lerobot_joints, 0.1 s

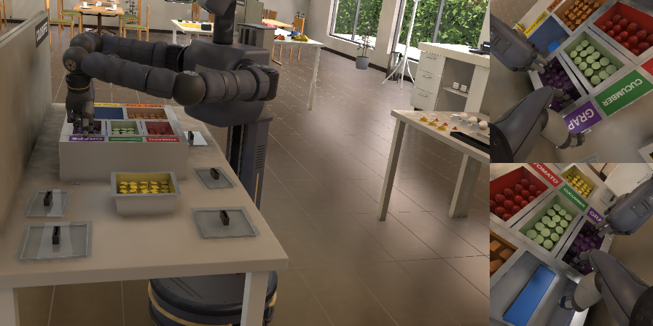R joints 95 46 -87 107 97 -79 0, 473 -151 115, -19 -29 -94, 43 83 -35, 59, tips 15 9 125, 23 84 125, 6 84 125, -10 40 66, -21 39 60. L joints 92 12 -82 64 103 -93 -65, 571 29 116, 15 33 -93, 46 81 36, 60, tips 15 -9 125, 24 -84 126, 6 -84 125, -10 -40 66, -22 -39 60. Torso joints 596. Base. Camera 1207 1330 576, -66 -67 -34, -73 68 9
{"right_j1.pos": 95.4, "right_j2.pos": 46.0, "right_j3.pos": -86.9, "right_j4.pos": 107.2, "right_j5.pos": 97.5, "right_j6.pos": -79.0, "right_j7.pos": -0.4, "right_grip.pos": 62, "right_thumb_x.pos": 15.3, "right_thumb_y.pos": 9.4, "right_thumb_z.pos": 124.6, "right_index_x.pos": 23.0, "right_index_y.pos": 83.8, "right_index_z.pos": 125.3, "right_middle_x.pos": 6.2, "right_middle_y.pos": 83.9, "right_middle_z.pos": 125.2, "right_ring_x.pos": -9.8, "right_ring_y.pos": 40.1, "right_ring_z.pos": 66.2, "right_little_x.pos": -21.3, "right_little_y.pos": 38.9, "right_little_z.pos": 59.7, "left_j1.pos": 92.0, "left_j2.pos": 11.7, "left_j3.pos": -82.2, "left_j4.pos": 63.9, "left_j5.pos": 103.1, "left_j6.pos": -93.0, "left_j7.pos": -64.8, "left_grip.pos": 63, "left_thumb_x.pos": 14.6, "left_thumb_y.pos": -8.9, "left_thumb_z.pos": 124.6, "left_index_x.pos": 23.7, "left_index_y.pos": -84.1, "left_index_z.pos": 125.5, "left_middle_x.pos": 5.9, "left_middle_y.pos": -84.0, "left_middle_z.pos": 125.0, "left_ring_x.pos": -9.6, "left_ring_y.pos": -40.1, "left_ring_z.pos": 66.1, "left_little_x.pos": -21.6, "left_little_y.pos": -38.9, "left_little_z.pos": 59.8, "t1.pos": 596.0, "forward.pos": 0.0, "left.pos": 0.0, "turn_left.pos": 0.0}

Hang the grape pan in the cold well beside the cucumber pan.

{"right_j1.pos": 94.9, "right_j2.pos": 46.4, "right_j3.pos": -87.3, "right_j4.pos": 107.4, "right_j5.pos": 97.0, "right_j6.pos": -79.4, "right_j7.pos": -0.5, "right_grip.pos": 46, "right_thumb_x.pos": 15.2, "right_thumb_y.pos": 9.3, "right_thumb_z.pos": 124.6, "right_index_x.pos": 22.5, "right_index_y.pos": 67.0, "right_index_z.pos": 123.7, "right_middle_x.pos": 6.1, "right_middle_y.pos": 72.2, "right_middle_z.pos": 123.3, "right_ring_x.pos": -9.8, "right_ring_y.pos": 40.1, "right_ring_z.pos": 66.2, "right_little_x.pos": -21.1, "right_little_y.pos": 39.0, "right_little_z.pos": 59.8, "left_j1.pos": 91.7, "left_j2.pos": 12.3, "left_j3.pos": -82.6, "left_j4.pos": 63.7, "left_j5.pos": 102.1, "left_j6.pos": -92.9, "left_j7.pos": -65.2, "left_grip.pos": 47, "left_thumb_x.pos": 14.5, "left_thumb_y.pos": -8.9, "left_thumb_z.pos": 124.5, "left_index_x.pos": 22.6, "left_index_y.pos": -68.4, "left_index_z.pos": 123.9, "left_middle_x.pos": 5.9, "left_middle_y.pos": -70.4, "left_middle_z.pos": 123.1, "left_ring_x.pos": -9.6, "left_ring_y.pos": -40.1, "left_ring_z.pos": 66.2, "left_little_x.pos": -21.0, "left_little_y.pos": -39.0, "left_little_z.pos": 59.2, "t1.pos": 596.0, "forward.pos": 0.0, "left.pos": 0.0, "turn_left.pos": 0.0}
